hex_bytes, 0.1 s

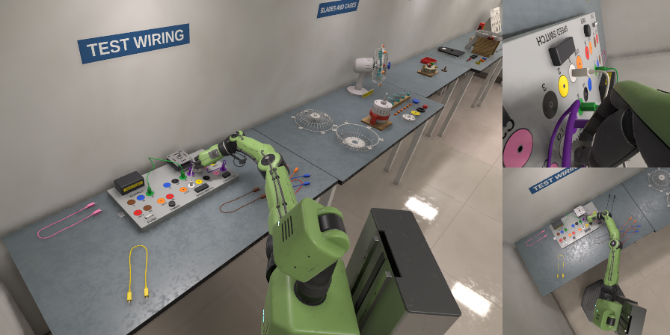R -153 898 1164, -55 71 44, -67 -6 -74, 0, tips 15 36 124, 17 56 125, 7 46 62, -10 43 56. Base. Camera 957, 5 61 79, 100 -9 0

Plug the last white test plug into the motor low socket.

8008008007F77EB7E0FE9800800800800800800800800800800800800800800800
